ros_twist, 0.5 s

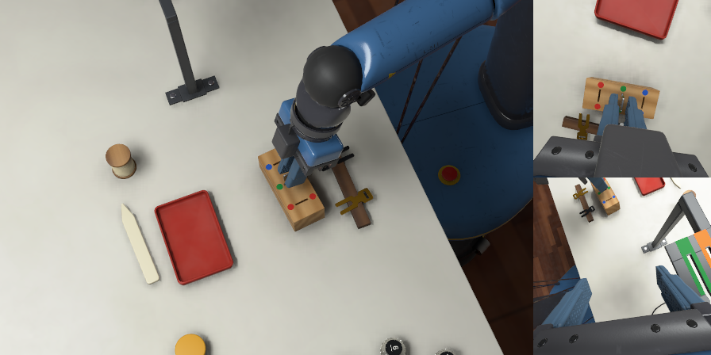R 445 14 212, 8 48 -87, 99 -15 1, 94. L 462 312 67, 29 5 -95, 17 -99 0, 14. Camera 570 835 1223, -6 -41 -91, -96 28 -7

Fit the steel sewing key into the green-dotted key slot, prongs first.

right_twist: {linear: {x: 0.000, y: 0.000, z: 0.000}, angular: {x: 0.00, y: 0.00, z: 0.00}}
right_gripper: {position: 0.094}
left_twist: {linear: {x: -0.005, y: -0.001, z: 0.026}, angular: {x: 0.00, y: 0.00, z: 0.00}}
left_gripper: {position: 0.040}
